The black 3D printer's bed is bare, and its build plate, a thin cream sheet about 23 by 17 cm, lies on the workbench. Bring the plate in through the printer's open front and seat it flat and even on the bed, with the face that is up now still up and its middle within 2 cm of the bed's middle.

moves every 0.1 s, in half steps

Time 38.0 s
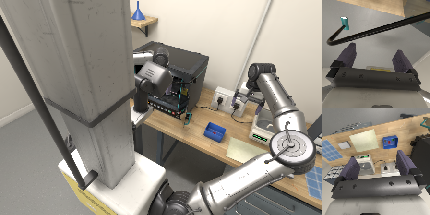C541 R606628404500600500414500551094e601599325 L508636446500600500586500449094e428605444

hold
R500502500
R504508504502498500500
R510520508502494498500
R516536512504488496500
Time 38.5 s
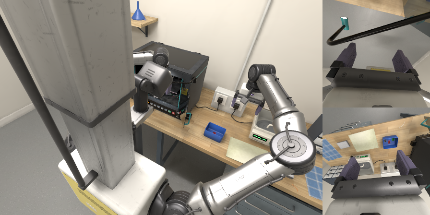C541 R607630405501600501413500550094e601600325 L508636446500600500586500449094e428605444

R520550517506484496500e524536505
R525564521508480494500e532550505
R531574523510476492500e534556503
R535584525512470490500e536562499
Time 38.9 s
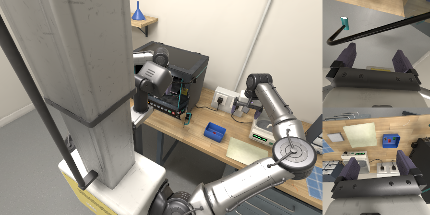C541 R612642409504600506407501537094e607609325 L508636446500600500586500449094e428605444

R539592525514468488500e536570497
R539598523514466486500e536578491
R541600519516464482500e536584485
R542600517519462481500e535588479
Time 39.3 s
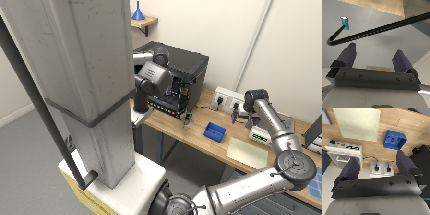C541 R620662414511598518401508514094e614625324 L508636446500600500586500449094e428605444

R542598511521460479500e531588471
R542596505519460475500e525586463
R540588497519460471500e521586459
R540580493519460467500e517584450
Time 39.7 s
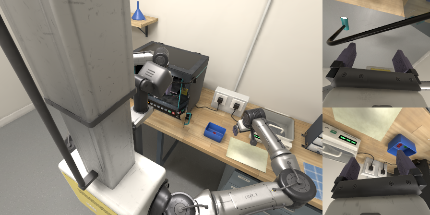C541 R629681415520591535404526488094e620643317 L508636446500600500586500449094e428605444

R538568485519460465500e512570444
R537560481515462462500e508562440
R533550475513464460500e502562442 Le502508500
R529536473511466460500e500548444
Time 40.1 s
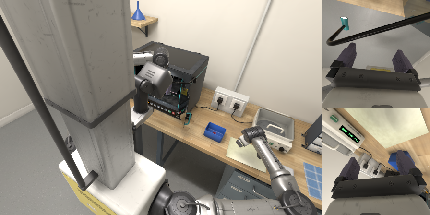C541 R636694412531580552421552467094e621657306 L508636446500600500586500449094e428605444

R525530471509468460500e496542442
R521524471507472462500e495532448
R517518470505474464500e493528448
R511514472503476466500e493524454
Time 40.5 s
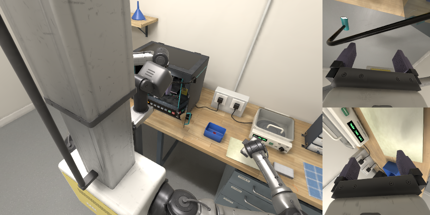C541 R640699406538567564446572456094e621664295 L508637446500600500586500449094e428606444

R509504476503480470500e493514460
R504504482501484476500
R504500486501488480500
R502502490500492486500
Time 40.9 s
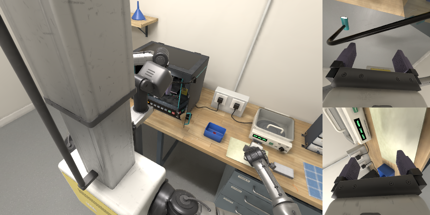C541 R642700401542559569467581451094e619666288 L508636446500600500586500449094e428605444

R502502494500496494500
R500500498500498498500
hold
hold
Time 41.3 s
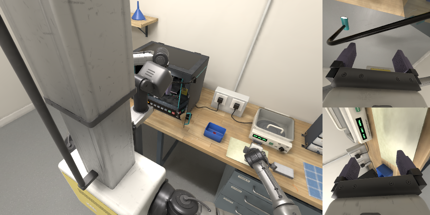C541 R642700401542557570471582451094e619666287 L508636446500600500586500449094e428605444

R510508516
R519516535
R527522551
R528522555
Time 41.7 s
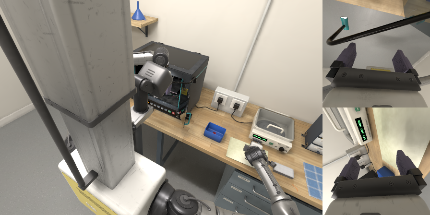C541 R645703407542557570470582451094e620668293 L508636446500600500586500449094e428605444

R527522551
R525522545
R519526533
R511530520
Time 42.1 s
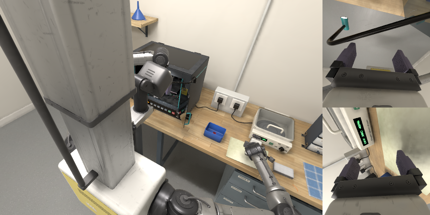C541 R650708416542557570470582451094e620672303 L508636446500600500586500449094e428605444

R504530508
R500524500
R492514486
R483506472
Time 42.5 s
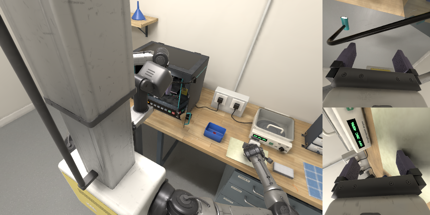C541 R650712416542557571471582451093e620674304 L508636446500600500586500449094e428605444

R473506453
R466506443
R466506443
R469506451
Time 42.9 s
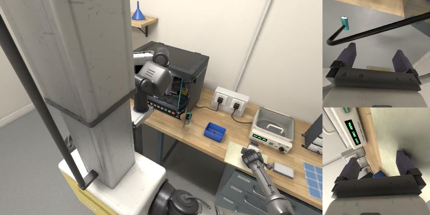C541 R645712407542557571471582451093e619672294 L508636446500600500586500449094e428605444

R473506457
R477504463498500500477
R483490474
R489476480502500500500
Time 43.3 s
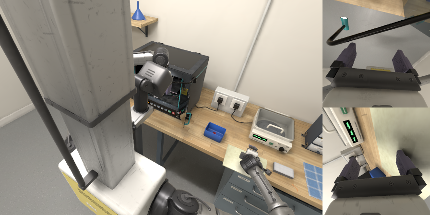C541 R640712399543557570471582451094e619670287 L508636446500600500586500449094e428605444

R483472470510500496500
R475480451516498490500
R466494433520498487500
R462500427522498485500
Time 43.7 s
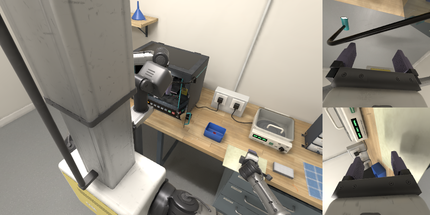C541 R636707390545547576476588459070e616667276 L508636446500600500586500449094e428605444

R462504431524498487500
R468502439522498487500
R472504445520500489500
R475502453516500490500
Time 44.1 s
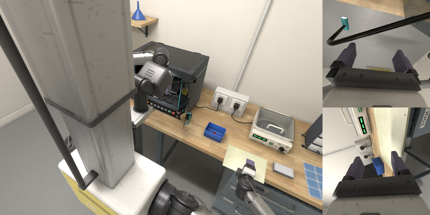C541 R629708377548531582485595473070e612661264 L508636446500600500586500449094e428605444

R485502474510498494500
R494500492
hold
hold
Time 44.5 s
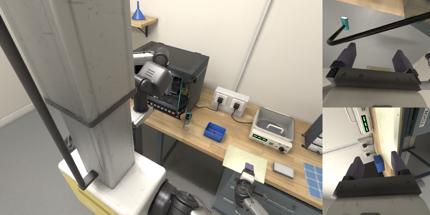C541 R627708374548526584487597478070e611660262 L508636446500600500586500449094e428605444

R500516496506500496460
R498536494514498492460
R496552492522498489460
R494556492526498487500
